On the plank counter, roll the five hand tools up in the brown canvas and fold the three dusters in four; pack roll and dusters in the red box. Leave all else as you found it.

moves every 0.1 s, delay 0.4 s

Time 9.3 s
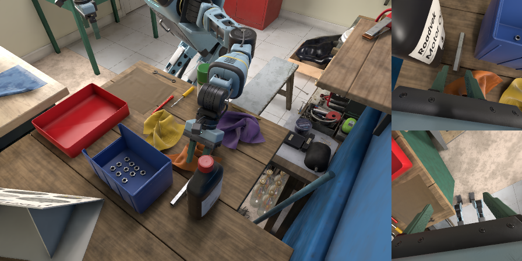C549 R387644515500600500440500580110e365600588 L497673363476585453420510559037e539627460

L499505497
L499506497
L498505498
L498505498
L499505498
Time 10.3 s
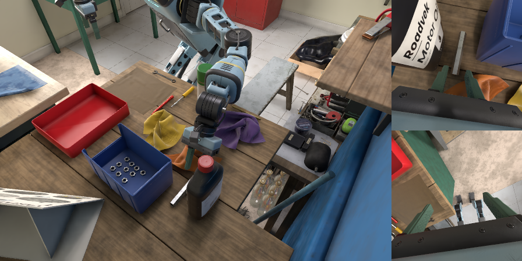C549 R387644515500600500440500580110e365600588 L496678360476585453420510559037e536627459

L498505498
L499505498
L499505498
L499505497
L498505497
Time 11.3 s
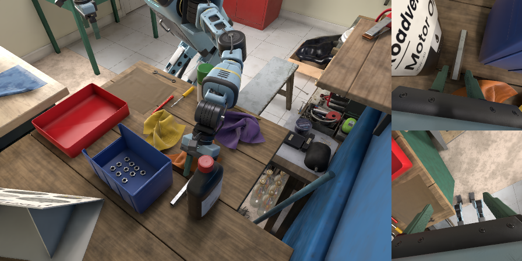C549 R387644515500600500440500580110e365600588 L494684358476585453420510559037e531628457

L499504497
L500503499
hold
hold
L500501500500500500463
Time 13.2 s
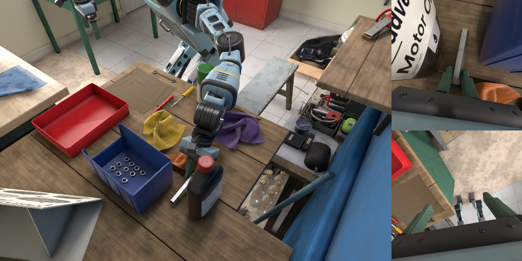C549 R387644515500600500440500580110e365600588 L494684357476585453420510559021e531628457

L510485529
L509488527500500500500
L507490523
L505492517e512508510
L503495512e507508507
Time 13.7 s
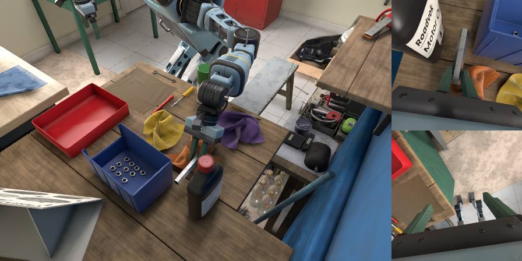C549 R387644515500600500440500580110e365600588 L498671368476585453419510558021e545628463

L502498506
hold
hold
hold
L500499500
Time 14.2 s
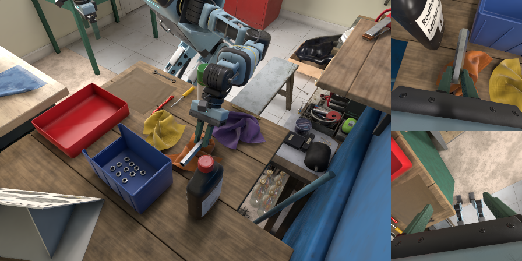C549 R387644515500600500440500580110e365600588 L502666379476585453419510558021e554633470

R500495500e499501499 L500495500e502490501
R500487500e499499498 L500487500499500500500e503478502
R500479500e500493498 L500479501e502470502
R500475501500500501500e502488498 L500473501e501467501
R501471500e504484498 L499470500e500467500
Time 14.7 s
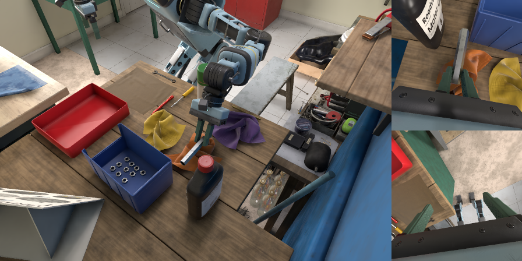C549 R387644515500600500440500580110e365600588 L502666379476585453419510558021e555633470

R501471500e504482499 L499471499e500470500
R500474500e503482500 L500474500e500472500
R500477500e503482500 L501476500e501473501
R500478500e503483500 L500477500e501473501
R499481500e503484501 L500480500e501473501
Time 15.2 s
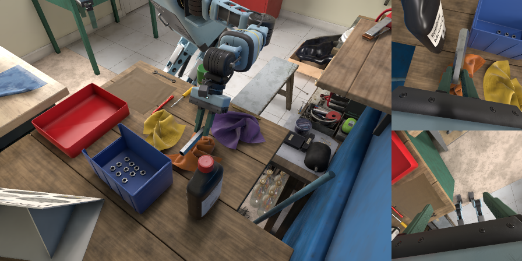C549 R387631515499600500440500580110e366595587 L502653379476585452419510558021e555618471

R499489500500500499500e502489501 L500489500e501476501
R499498499e500498500 Le500487501
R500502499 L500501500
L500501500
hold
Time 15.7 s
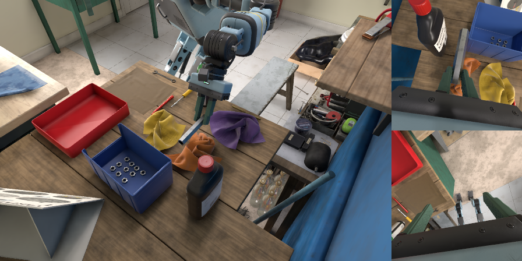C549 R387619516500600500440500580110e368586587 L502641379476585452419510558021e556603471

L500498500500500500500
L498499502
L492499509
L485500517
L478499525
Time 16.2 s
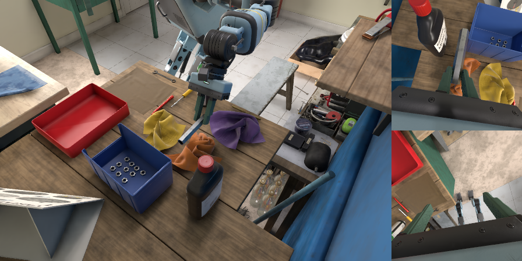C549 R387619515500600500440500580110e368585587 L502641379476585453419510558021e556600471

L473499530
L470499532
L471500532
L471500532
L471500532
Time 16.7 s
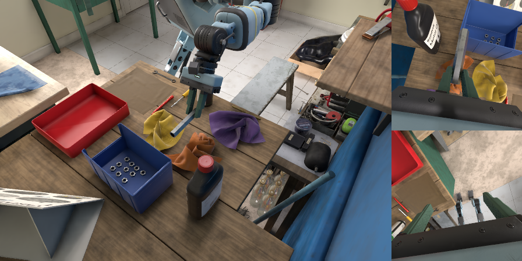C549 R387619515500600500440500580110e368585587 L494641388476585452419510558021e557599472

L471500532
L472501533
L473502534
L475502535
L476503536
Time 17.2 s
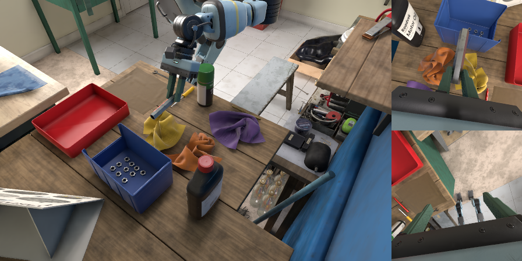C549 R387619515500600500440500580110e368585587 L479641405476585453419510558021e557598472

L477504536
L476505536
L477504535
L479504531
L482503527
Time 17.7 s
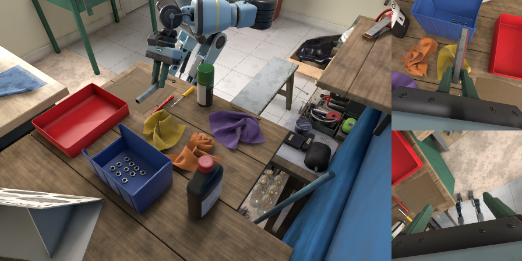C549 R387619515500600500440500580110e368585587 L465642424476585453419510558021e553601469

L487502520
L491501514
L496501507
hold
hold
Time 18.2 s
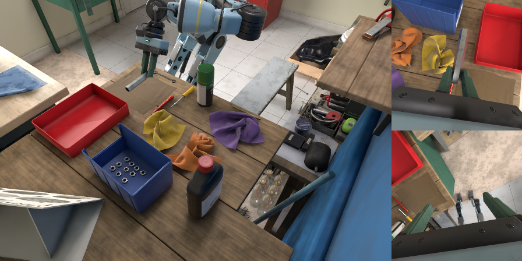C549 R387619515500600500440500580110e368585587 L454645441476585453419510558021e544608464

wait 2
L498501502
L496503504
L494506506e493501497
L492508508e491501496
L490508510e488504496
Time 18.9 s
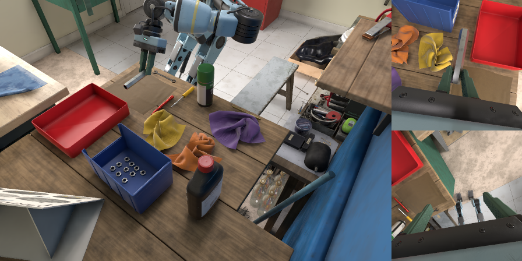C549 R387619515500600500440500580110e368585587 L452645443476585453420510559021e542610462

L488510512e486504495
L486513515e484503494
L485514517e482502493
L484513519500501500500e481501493
L485514521e478501494
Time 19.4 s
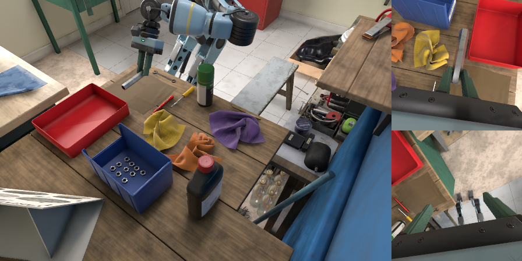C549 R387619515500600500440500580110e368585587 L449648447476585453420510559021e537611461

L485514522500501500500e477498494
L486515522e477495494
L487514522500501501500e477493495
L489514522e477492496
L491513520500501500500e478488496
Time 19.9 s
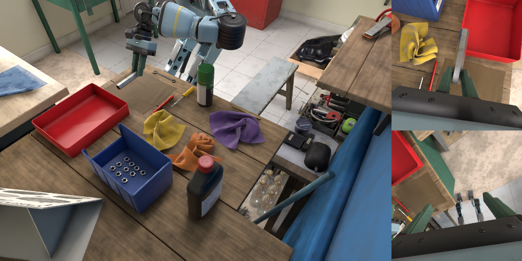C549 R387619515500600500440500580110e368585587 L441656456476585453420510559021e527612457

L494512518e480486497
L497512516e482486498
L499511514e483484499
L501510511e486485500
L503508508e490483500
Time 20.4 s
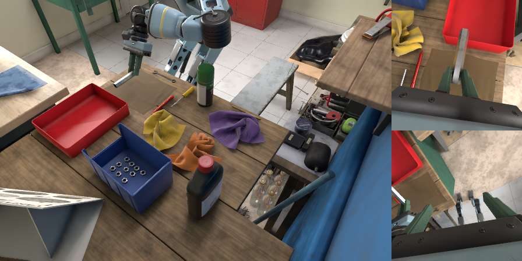C549 R387619515500600500440500580110e368585587 L435663468475585453421510560021e515608455

L505508505501499500500e493486501
L505506503e495487501
L505504502500499500500e495486501
L505504501e496488501
L504503499500499500500e498493501
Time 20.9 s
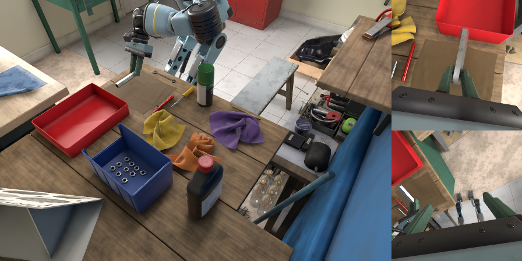C549 R387619515500600500440500580110e368585587 L434669474475585453421510560021e506600454

L502501499e499496501
Le499498500
L501500500
hold
hold
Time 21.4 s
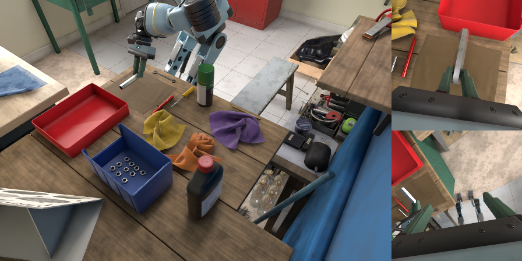C549 R387619515500600500440500580110e368585587 L437672475476585453420510559021e504594455

hold
L501505504e497507500
L502511508e495516499
L503517512e492523499
L504520514e490525500
L505521514e489522501
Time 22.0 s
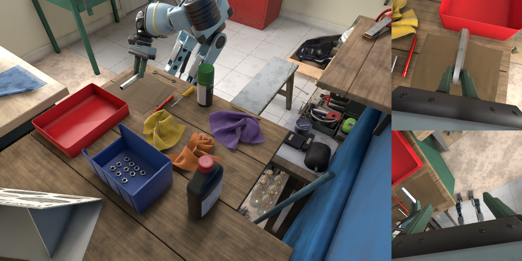C549 R387619515500600500440500580110e368585587 L437672475476585453420510559021e504593455

L504518511
L503514507
L502511503
L501505501499499500500
hold
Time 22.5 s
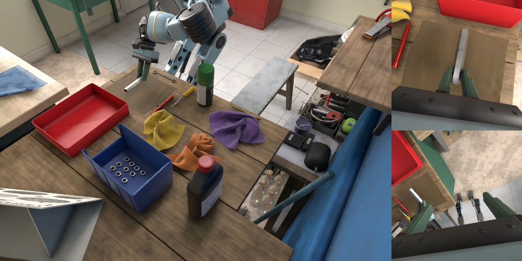C549 R387619515500600500440500580110e368585587 L439681481476585453420510559021e500604454

L500500501500500500500
hold
hold
L500501500
L500502500
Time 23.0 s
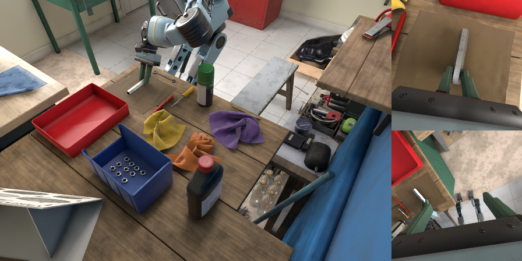C549 R387619515500600500440500580110e368585587 L440685483477585452419510558021e498607454

L500503500
L500503500
L500503500
L500502500
hold
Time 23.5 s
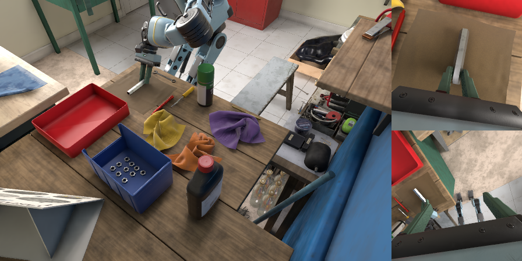C549 R387619515500600500440500580110e368585587 L440686483477585453419510558021e498608455

L500500500
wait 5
L500500500500500500510
L500500500500500500509
hold
hold
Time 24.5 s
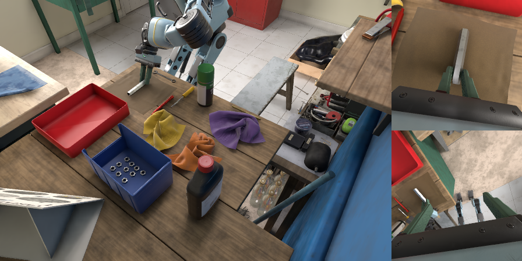C549 R387619515500600500440500580110e368585587 L440687483476585453419510558021e498608455

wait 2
L499489498
L498478496501500500500
L501474493503500498500
L505477491506499495500
L508485490509499492500
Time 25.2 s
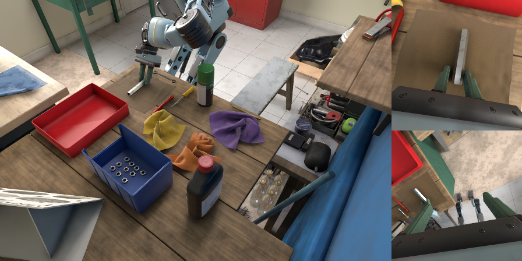C549 R387619515500600500440500580110e368585587 L440687483476585453419510558030e498608455

L510493490512498490500e519486501
L512497491513498490500
L512498491513498490500
L513498490513498489500
L513498490513498489500
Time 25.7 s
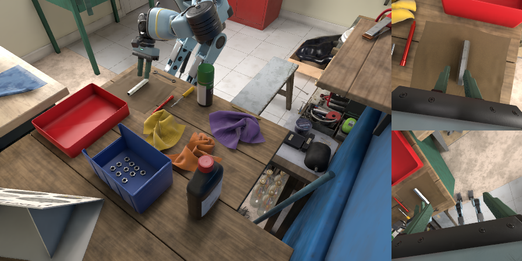C549 R387619515500600500440500580110e368585587 L442676479482590460420511558030e507601454

L512498491513498490500
L513498491513498490500
L513497491513498489500
L513497491513498489500
L514498492512498489500
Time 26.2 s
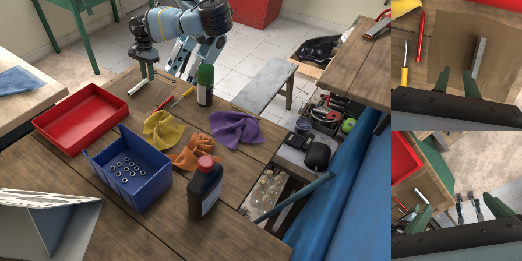C549 R387619515500600500440500580110e368585587 L448675474502598482420512558030e515598455

L515499492512498490500
L518499491511498491500e503498500
L523499489509499493500
L532502487505500496500
L539505487502500498500
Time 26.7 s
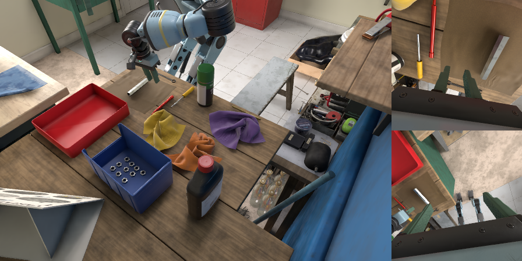C549 R387619515500600500440500580110e368585587 L455673469522597507420514558030e517599455

L540507488
L535506491
L526505493
L517503495
L509502497
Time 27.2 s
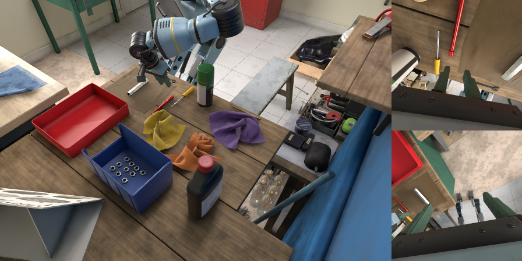C549 R387619515500600500440500580110e368586587 L470674463531593520420514559030e527601457

hold
L500500500
hold
hold
L501502501
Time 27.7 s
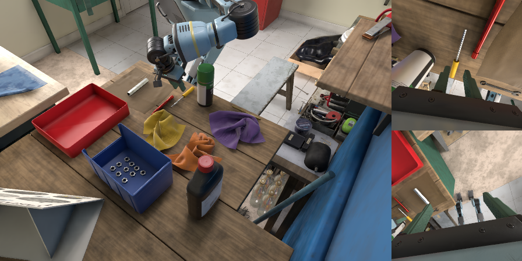C549 R387619515500600500440500580110e368586587 L482676460531593520420514559030e539604461

L502504501
L502506501
L502505501
L502505501499500500500
L502505501
L502505501
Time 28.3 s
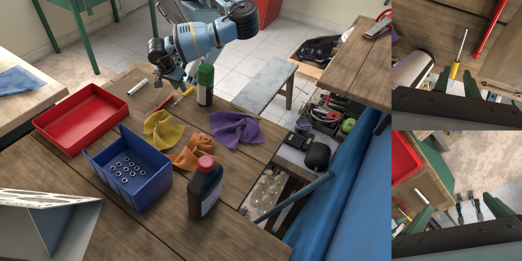C549 R387619515500600500440500580110e368586587 L483677460531593520420514559030e539604461

L502505502
L502506502
L502506501
L502505501500499500497
L503505501
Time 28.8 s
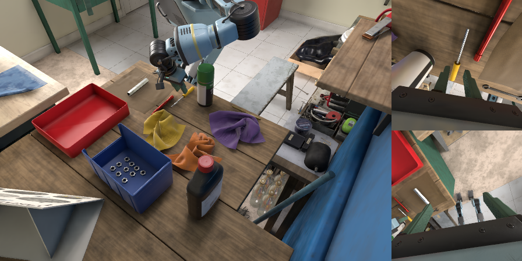C549 R387619515500600500440500580110e368586587 L484680461532593519420515558030e539605461

L503505501
L502505501
L501505501
L502505501
L502506501
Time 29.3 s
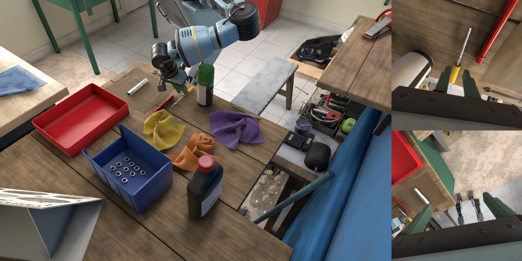C549 R387619515500600500440500580110e368586587 L485683462531593520420515558027e540606462

L502506502
L501505501
L501504501
hold
L500501500
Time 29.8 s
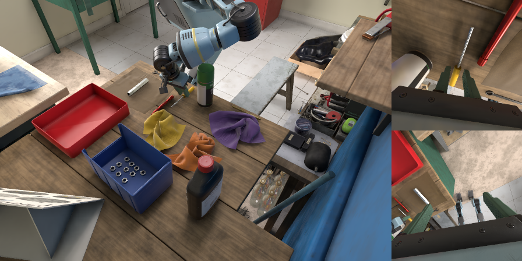C549 R387619515500600500440500580110e368586587 L486686462531593520420515558027e540606462

hold
hold
L500500500500500499473
hold
hold
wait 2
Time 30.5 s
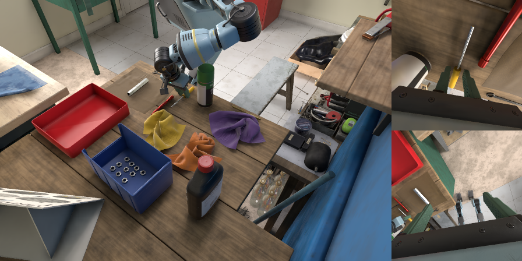C549 R387619515500600500440500580110e368586587 L487687462531593520420515558027e540607462

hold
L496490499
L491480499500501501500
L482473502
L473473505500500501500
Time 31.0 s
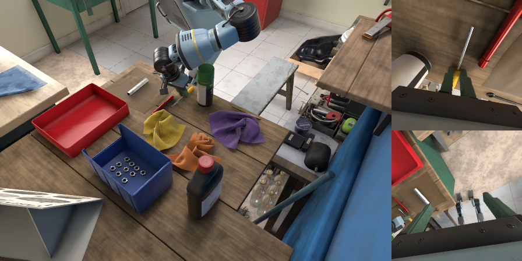C549 R387619515500600500440500580110e368586587 L487687462532593520420516558015e540607461

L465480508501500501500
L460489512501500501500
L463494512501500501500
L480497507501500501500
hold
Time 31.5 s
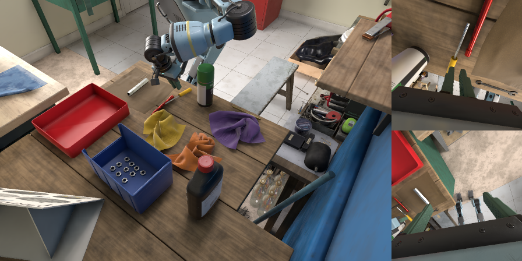C549 R387619515500600500440500580110e368586587 L477676464530593519420514558005e536604460

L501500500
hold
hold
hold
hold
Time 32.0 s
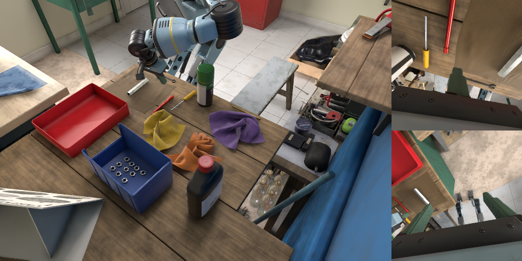C549 R387619515500600500440500580110e368586587 L466674467529593520420512559000e524602456

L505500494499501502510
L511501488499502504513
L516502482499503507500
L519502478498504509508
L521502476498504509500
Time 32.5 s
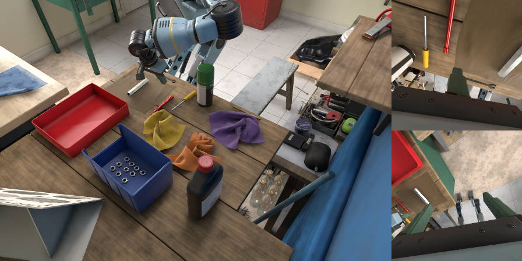C549 R387619515500600500440500580110e368586587 L466674467529594520420512559000e524602456

L521504478498503509500
L520511482499502506500
L520517486
L516521491
L512520495499500500500
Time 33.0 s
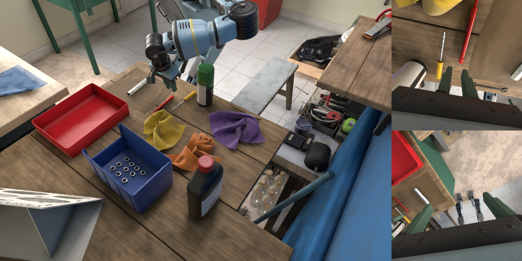C549 R387619515500600500440500580110e368586587 L475675456517597516423502563021e539605461

L507517499
L503512501
L500507501
hold
hold
